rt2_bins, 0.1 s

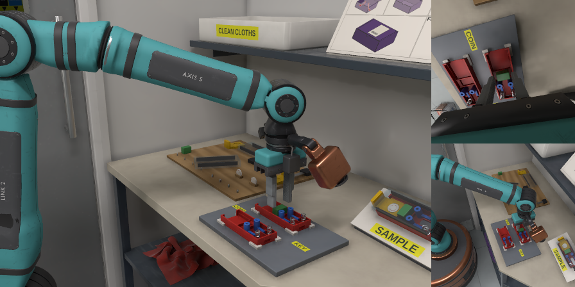R 579 -311 57, 0 0 -100, 100 -3 0, 35. Camera -48 -973 482, 54 78 -31, 82 -57 -2

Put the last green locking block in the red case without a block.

0 130 141 129 129 130 128 158
